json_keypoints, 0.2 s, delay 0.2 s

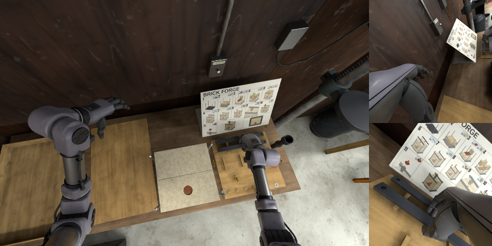R 435 -331 34, 1 0 -100, 98 18 1, 27, tips 15 26 124, 22 69 125, 5 66 124, -11 40 66, -27 38 60. L 451 270 361, 0 0 -100, -86 50 0, 96, tips 15 25 117, 27 -118 116, 5 -119 117, -17 -119 114, -42 -113 95. Base. Head 0 68. Camera 216 0 934, 37 0 -93, 0 -100 0
{"right": {"points": [433.8, -331.2, 153.9, 411.5, -335.2, 33.7, 457.5, -326.6, 34.0], "thumb": [15.3, 25.6, 124.3], "index": [22.4, 68.6, 125.1], "middle": [5.0, 66.2, 124.0], "ring": [-11.3, 40.1, 65.9], "little": [-27.0, 37.5, 60.0]}, "left": {"points": [450.2, 269.9, 480.7, 400.4, 299.4, 360.7, 500.7, 241.1, 360.8], "thumb": [15.0, 25.4, 116.9], "index": [27.4, -118.2, 116.3], "middle": [5.0, -119.1, 117.0], "ring": [-17.5, -119.5, 113.8], "little": [-42.1, -112.8, 95.4]}, "base": [0.0, 0.0, 0.000], "head": [-0.001, 1.195]}

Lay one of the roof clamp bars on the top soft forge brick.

{"right": {"points": [433.6, -331.2, 151.9, 413.9, -334.6, 31.9, 452.9, -327.2, 31.8], "thumb": [15.3, 26.3, 124.4], "index": [22.2, 62.7, 125.1], "middle": [5.0, 62.6, 125.1], "ring": [-11.2, 40.0, 65.2], "little": [-27.0, 38.0, 59.8]}, "left": {"points": [450.1, 269.9, 480.8, 400.2, 299.5, 360.8, 500.5, 241.2, 360.9], "thumb": [14.9, 25.0, 117.3], "index": [27.6, -119.0, 115.5], "middle": [5.0, -119.8, 117.7], "ring": [-17.4, -119.5, 113.8], "little": [-42.1, -114.4, 94.0]}}
